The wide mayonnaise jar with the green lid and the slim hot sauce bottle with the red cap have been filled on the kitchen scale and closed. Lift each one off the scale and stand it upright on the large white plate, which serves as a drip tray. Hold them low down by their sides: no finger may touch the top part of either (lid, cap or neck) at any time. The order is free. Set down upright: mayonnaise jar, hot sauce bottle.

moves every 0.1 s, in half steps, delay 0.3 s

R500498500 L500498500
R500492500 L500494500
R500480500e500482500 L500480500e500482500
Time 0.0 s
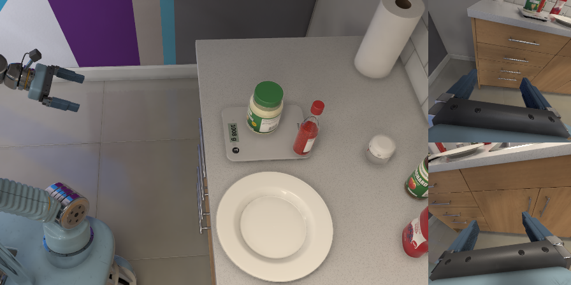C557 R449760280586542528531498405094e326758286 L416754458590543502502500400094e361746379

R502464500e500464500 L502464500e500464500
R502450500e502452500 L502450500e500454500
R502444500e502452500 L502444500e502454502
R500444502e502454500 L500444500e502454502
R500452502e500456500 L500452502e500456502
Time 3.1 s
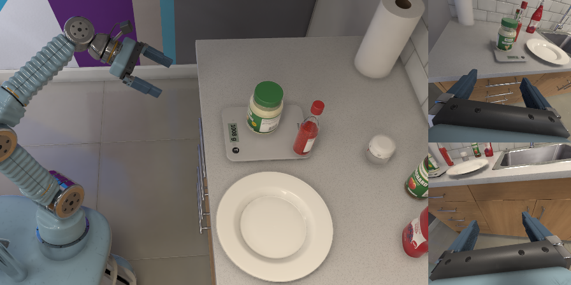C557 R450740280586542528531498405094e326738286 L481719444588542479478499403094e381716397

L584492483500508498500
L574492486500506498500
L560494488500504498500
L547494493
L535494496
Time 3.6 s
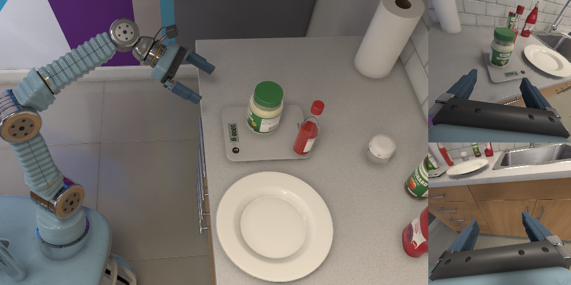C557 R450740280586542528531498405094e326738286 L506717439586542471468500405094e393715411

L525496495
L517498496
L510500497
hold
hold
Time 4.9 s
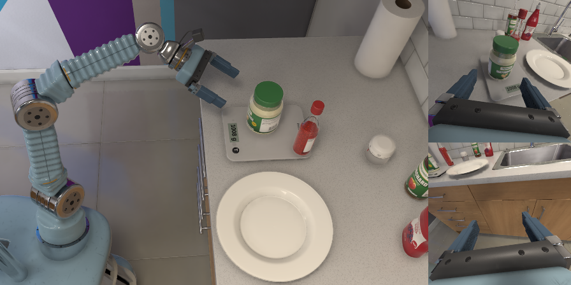C557 R450740280586542528531498405094e326738286 L519717436586541469466500406094e401716420

L525512489
L540520482
L547522479
L551526475
L553526478
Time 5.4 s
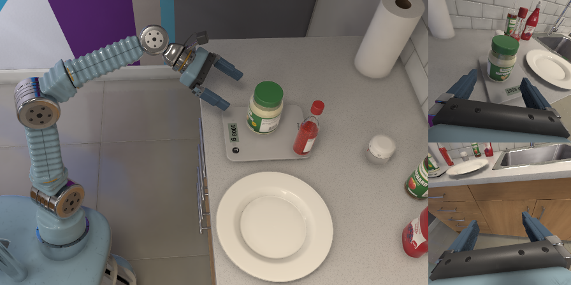C557 R450740280586542528531498405094e326738286 L523719435586541469466500406094e402717421

L553524480
L546520481
L540516482
L536512486
L529510489
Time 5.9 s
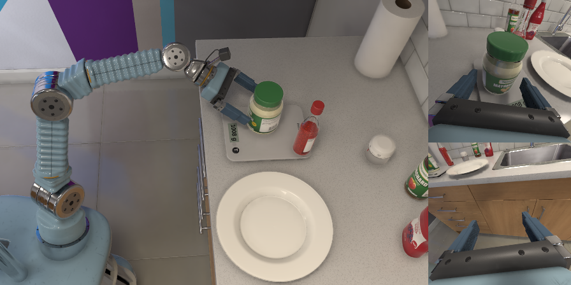C557 R450740280586542528531498405094e326738286 L536726429586541469466500406094e410720429

L523508492
L515504494
L509502495
hold
L500498500
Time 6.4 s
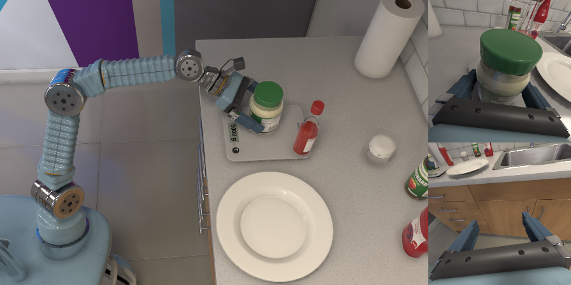C557 R450740280586542528531498405094e326738286 L545730426586541469466500406094e417724435

hold
L500496500500500500477
hold
hold
hold
L498492500
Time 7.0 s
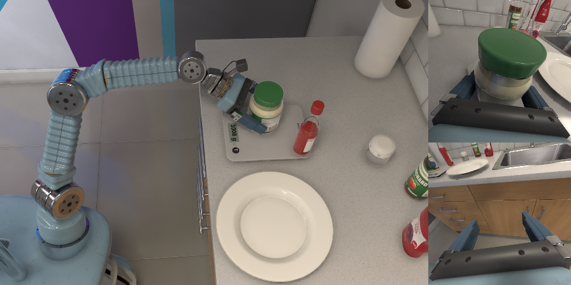C557 R450740280586542528531498405094e326738286 L546730426586541469466500406086e418724436

L498482500
L496472500
L496460500e505506507
L496460498e507506507
L496466500e508504505
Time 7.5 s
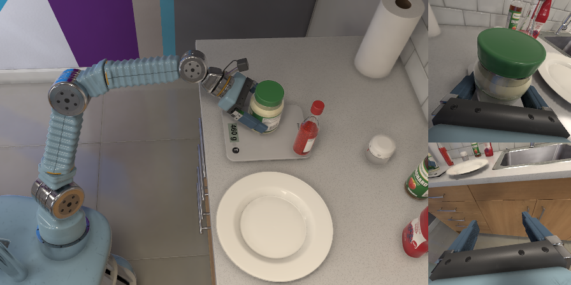C557 R450740280586542528531498405094e326738286 L546729426585542469466500406086e418725436

L496474498
hold
hold
hold
hold
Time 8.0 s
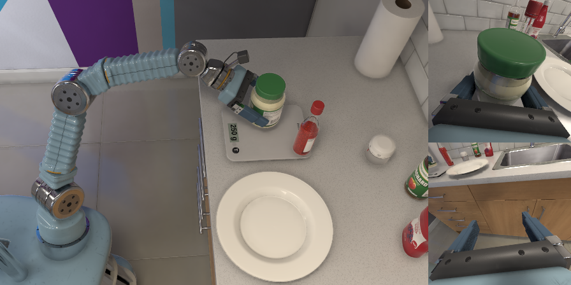C557 R450740280586542528531498405094e326738286 L546723426586541469466500406086e420725437

hold
L496492498
hold
L496492498
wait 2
L496492479498502498500
L497492457498504498500
L497492433500512498500
L497494419502520500500
L497494403500528500500
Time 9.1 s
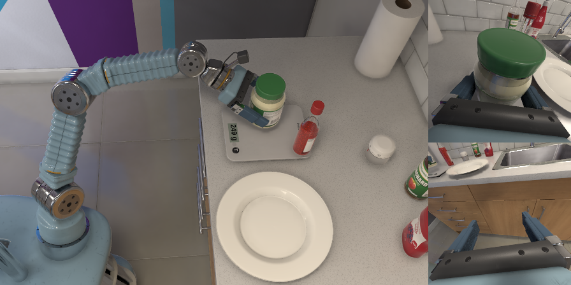C557 R450740280586542528531498405094e326738286 L546723425586541468465500406086e420725437

L496492391500534500500
L496492387498536498500
L497492385498536498500e554524502
L495494385500536498500e563528495
L496494387500534500500
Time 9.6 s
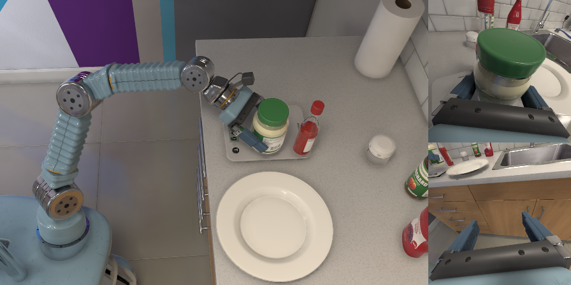C557 R450740280586542528531498405094e326738286 L546723403578541453448500414086e425727437

L500494389498534500500
L502496392498534500500
L505498396498530498500
L508500406498522498500
L511504421500512498500
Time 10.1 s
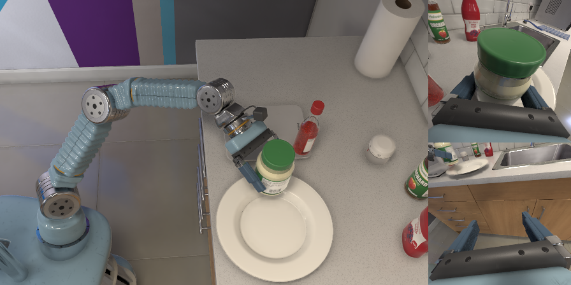C557 R450740280586542528531498405094e326738287 L546723374560541431424500434086e441733433

L511508435500504500500
L509514451
L510518467
L506518481
L503512490
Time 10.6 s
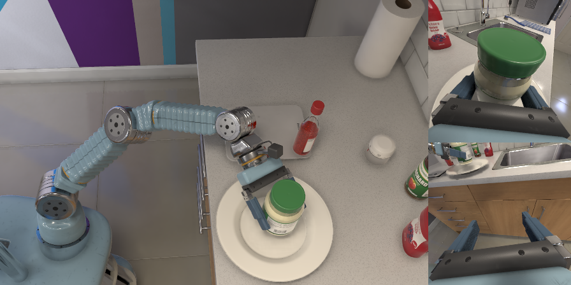C557 R450740280586542528531498405094e326738287 L548725351547541422414500448086e455739421

L500504498
hold
hold
L496494500
hold
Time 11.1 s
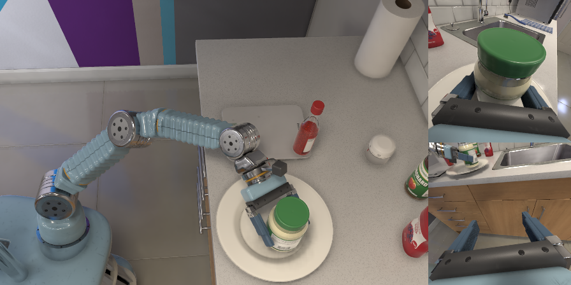C557 R450740280586542528531498405094e326738287 L551730345547541422415500448086e457740420

L496496502
L498500502
L498504502
L498506502e505508513
L496506502e505506513
L498506502e501504510
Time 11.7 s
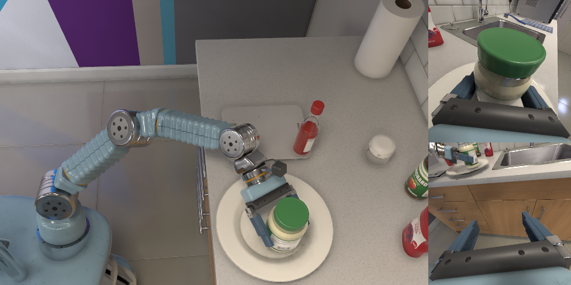C557 R450741280586542528531498405094e326738287 L551731345547541422415500448086e456740421

L496504500
L498494502
L498494502
hold
hold
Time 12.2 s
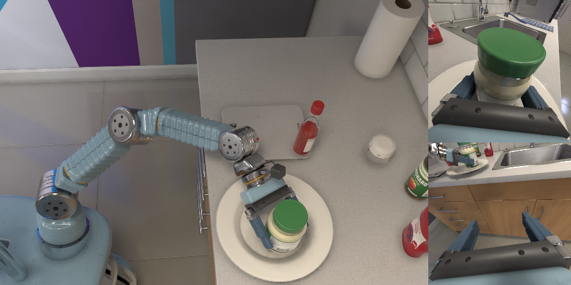C557 R450740280586542528531498405094e326738287 L551733345548541422415500448086e456741423

hold
hold
L498494500500500500510
L498496500
hold
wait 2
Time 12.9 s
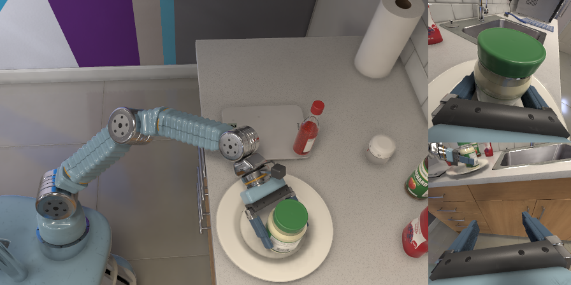C557 R450740280586542528531498405094e326738287 L551733345547541422415500448086e457741423

hold
hold
L495496508
L486488519
L476478536
L468472551
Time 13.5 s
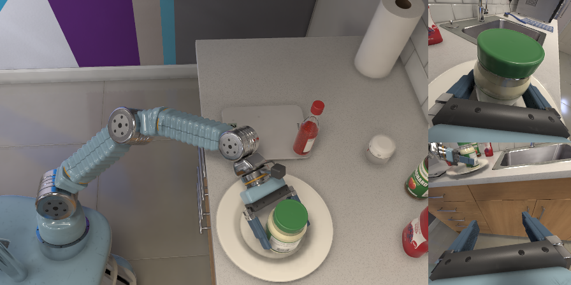C557 R450741280586542528531498405094e326738286 L551733345547541422415500448094e457741423

L461464564
L453458577500502500482
L456458590498496500500
L465462601496484498500
L479470602496474496500e419472539
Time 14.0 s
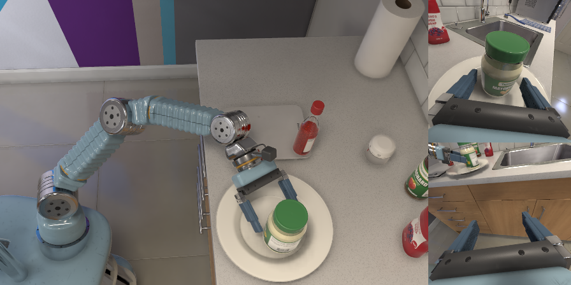C557 R450741280586542528532498405094e326738286 L545728355548541422415500448094e450737429

L495480596497468494500e423474526
L508490595495462493500e426472512
L512494594495460493500
L512494592495462493500
L512496590495464493500
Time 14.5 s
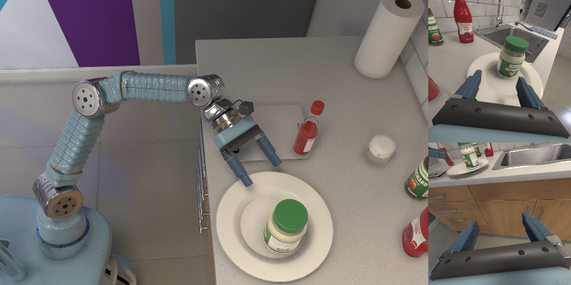C557 R450740280586542528532498405094e326738286 L538720380561537430424501435076e431730439

L511496586495468493500
L510494578496472496500
L507494567496480496500
L504496557498488498500
L503498547
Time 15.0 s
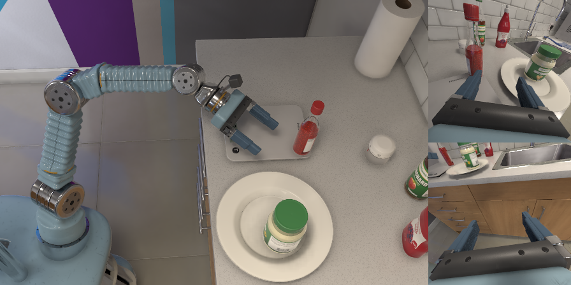C557 R450740280586542528532498405094e326738286 L541720403582530451449500414076e416724436

L502496532500498500500
L502496520
hold
hold
L500498498
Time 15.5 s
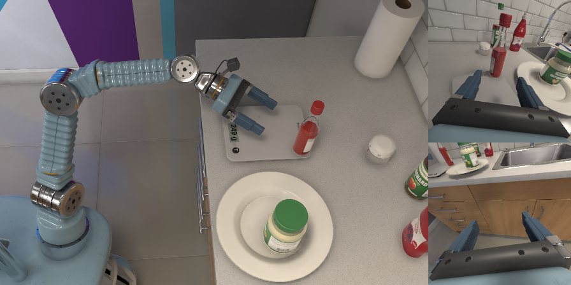C557 R450740280586542528531498405094e326738286 L543719417587528459458500409076e415723435

L513500493
L527506489
L542510482
L551512477
L557514474
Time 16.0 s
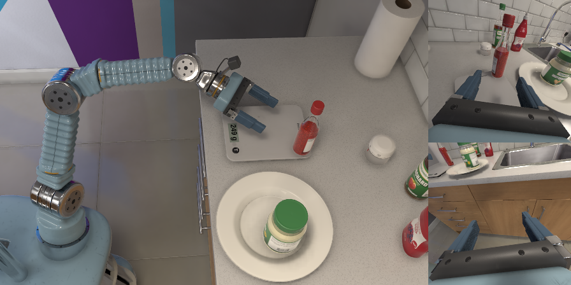C557 R450740280586542528531498405094e326738286 L544720417587528460458500409076e416724437

L559516472
L555514474
L551512475
L545510479
L536508482
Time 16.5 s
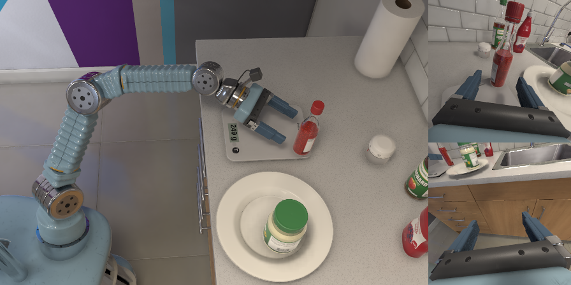C557 R450740280586542528531498405094e326738286 L558724412587528459458500409076e430731441

L528504485e533518494
L523504488e527516495
L517502490e521512494
L511500493
hold
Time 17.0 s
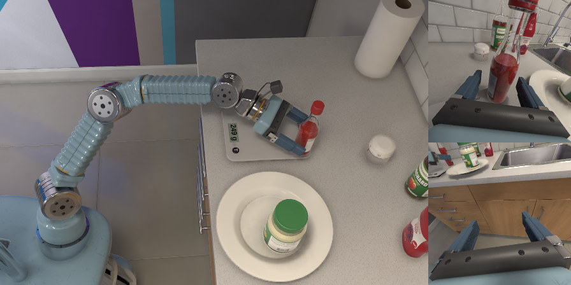C557 R450740280586542528531498405094e326738287 L569727407587528459458500409076e442736438

hold
hold
L498496500500500500460
L498496500500500500460
L498496500500500500460
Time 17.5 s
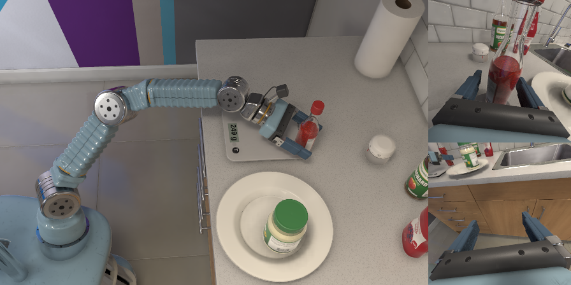C557 R450740280586542528531498405094e326738286 L572728405587528459458500409076e446738437

L498496500500500500473
hold
hold
L498492500
L498482500
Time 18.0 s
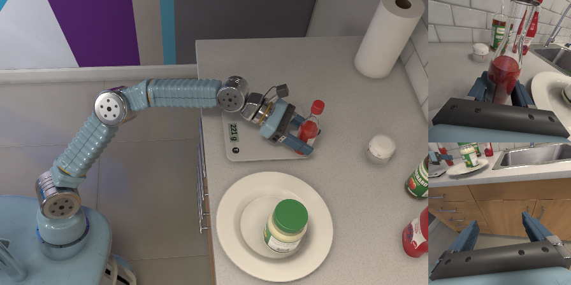C557 R450740280586542528531498405094e326738286 L572728405587528459458500409049e446738437

L498472500
L496464500
L496466500
L498470500
L498480500
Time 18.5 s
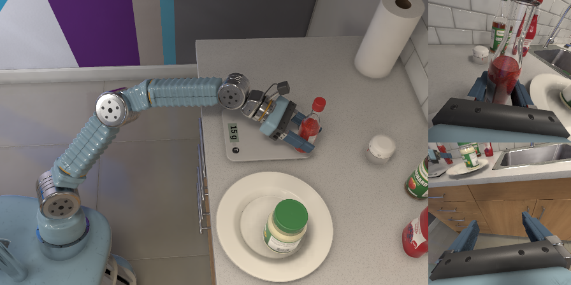C557 R450740280586542528531498405094e326738286 L572725405587528459458500409049e447738436

hold
hold
hold
hold
hold
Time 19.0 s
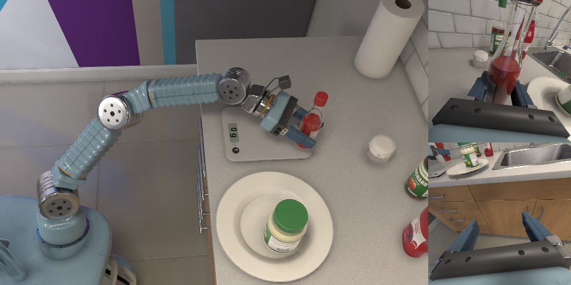C557 R450740280586542528531498405094e326738286 L572721405587528459458500409049e449738433

L484496482500502498500
L470496462500508498500
L454496441500516500500
L444498425500526502500
L431500410500532500500
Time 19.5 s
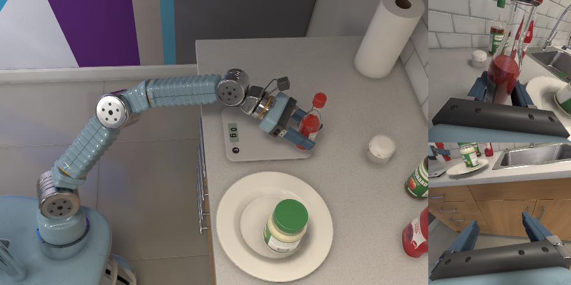C557 R450740280586542528531498405094e326738286 L570721403587527459457500410049e447738434

L426500405500536500500e478496518
L424498403500536500500e484500516
L428500408500534500500
L435502416500528500500
L447504430500520500500
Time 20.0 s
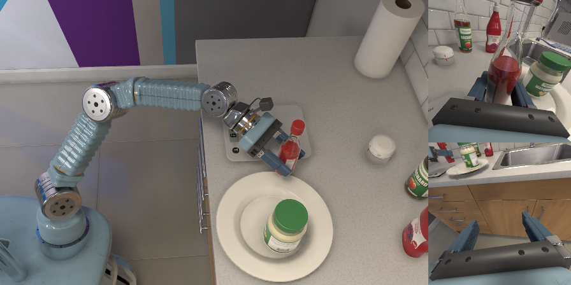C557 R450740280586542528532498405094e326738286 L555722382574527439437500423049e439734437

L468514446500512500500
L484522458
L497522474
L502516486
L501508494
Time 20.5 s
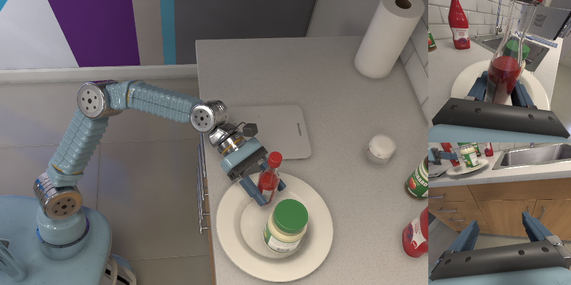C557 R450740280586542528531498405094e326738286 L543725364562528427424500435049e436732438

hold
hold
hold
hold
L498496502
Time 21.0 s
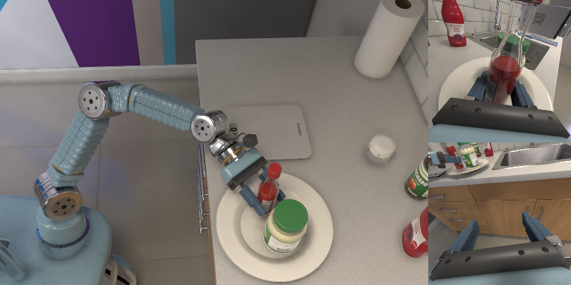C557 R450740280586542528531498405094e326738286 L543728361562528427424500436049e437733438

L500496504
hold
hold
hold
L498496500
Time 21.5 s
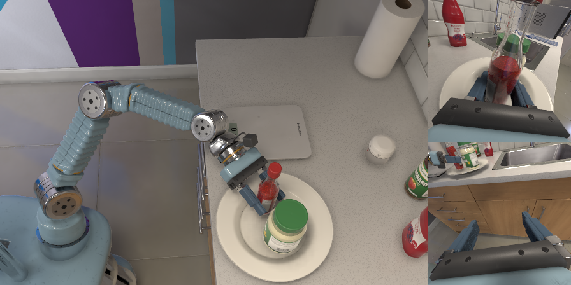C557 R450740280586542528531498405094e326738286 L543728362562528427424500435049e437733438

L498500500
L498506500
L498508500
L496510500
L496508500
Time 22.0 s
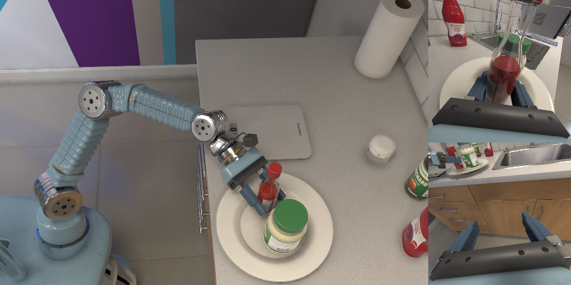C557 R450740280586542528531498405094e326738286 L543729362562528427424500435049e437733438

L498508502
L498508502
L498496500
hold
hold
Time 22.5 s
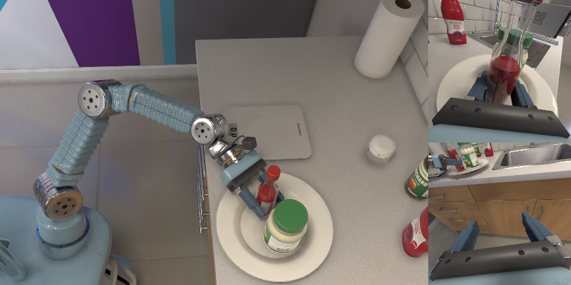C557 R450740280586542528531498405094e326738286 L543731362562527427424500435049e437733439

L498496502
hold
hold
L498496500500500500540
L498496500500500500540
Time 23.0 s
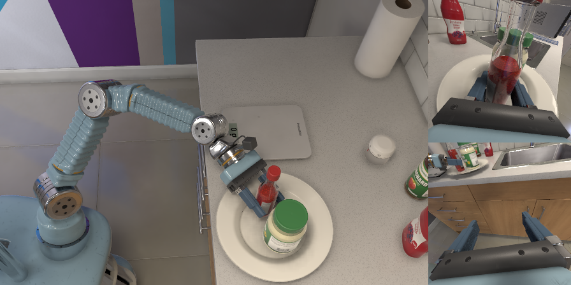C557 R450741280586542528531498405094e326738286 L543731362562528427424500435049e437733439

L498498500500500500540
L500498502500500500527
hold
L498496500
L496496500
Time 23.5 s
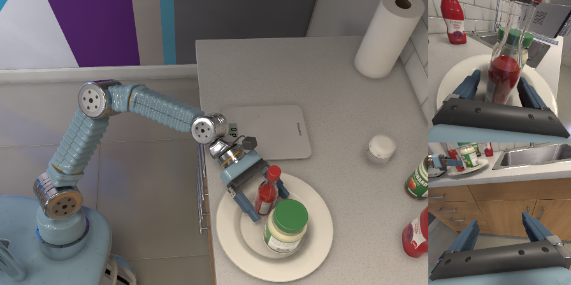C557 R450740280586542528531498405094e326738286 L543731362562528427424500435088e437733439

L489492507
L482488518
L472484531
L463482542
L454478553
